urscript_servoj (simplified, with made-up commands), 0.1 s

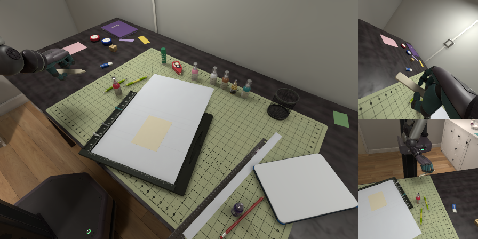R joints -40 38 -51 144 -44 -66 24, 428 54 144, 34 6 -94, 79 52 32, 9, tips 18 29 107, 18 62 108, 6 45 63, -10 43 56, -22 42 51. Torso joints 665. Camera 219 -648 575, 50 40 -76, 62 -78 0
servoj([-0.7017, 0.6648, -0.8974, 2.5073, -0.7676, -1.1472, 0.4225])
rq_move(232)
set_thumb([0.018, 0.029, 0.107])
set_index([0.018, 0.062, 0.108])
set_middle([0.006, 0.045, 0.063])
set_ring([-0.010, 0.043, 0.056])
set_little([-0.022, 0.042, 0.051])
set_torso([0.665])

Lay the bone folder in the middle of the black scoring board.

servoj([-0.5582, 0.6907, -0.9709, 2.4784, -0.8390, -1.1811, 0.4452])
rq_move(255)
set_thumb([0.018, 0.034, 0.104])
set_index([0.019, 0.054, 0.105])
set_ring([-0.010, 0.044, 0.055])
